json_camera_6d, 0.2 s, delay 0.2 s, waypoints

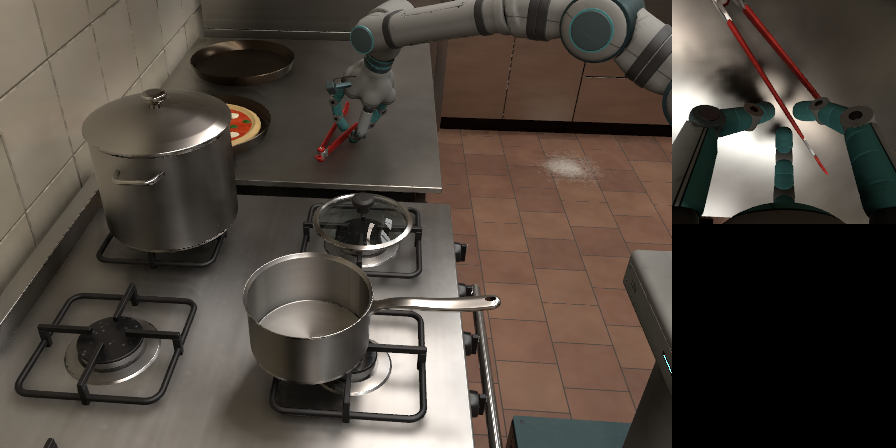R 39 -213 1501, -26 64 72, -3 -75 66, 25, tips 0 -22 177, 19 11 177, -19 11 177. Camera 1604, 0 -82 -57
{"arm": {"position": [0.039, -0.213, 1.501], "rotation": [-0.966, -0.144, -0.213, -0.033, -0.754, 0.656], "gripper": 0.025, "thumb": [0.000, -0.022, 0.177], "index": [0.019, 0.011, 0.177], "middle": [-0.019, 0.011, 0.177]}}

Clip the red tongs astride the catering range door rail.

{"arm": {"position": [0.039, -0.212, 1.502], "rotation": [-0.966, -0.144, -0.214, -0.033, -0.754, 0.656], "gripper": 0.017, "thumb": [0.000, -0.017, 0.178], "index": [0.016, 0.009, 0.179], "middle": [-0.015, 0.009, 0.179]}}
